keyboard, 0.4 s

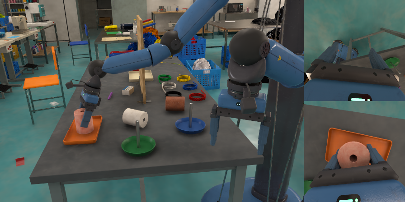R -301 469 949, -36 92 -17, -43 0 90, 73. L 188 325 516, -2 100 -1, -92 -1 39, 94. Base. Camera 1323, -1 38 92, 100 3 0

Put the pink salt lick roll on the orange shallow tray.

R> z21
